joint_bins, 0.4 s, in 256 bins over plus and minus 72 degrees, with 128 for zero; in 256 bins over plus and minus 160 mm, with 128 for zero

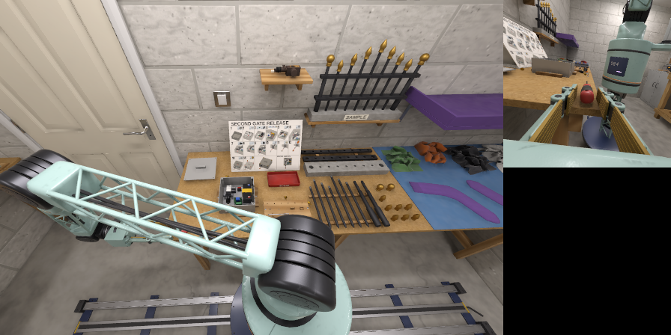R joints -23 83 78 -18 105 -6, 554 114 839, -75 -65 -7, -66 76 0, 52. Torso joints 223. Base. Head -51 47. Camera 31 148 1652, 43 -53 -73, -77 -64 0

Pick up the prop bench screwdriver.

128 128 128 128 128 128 18 128 128 128 128 128 128
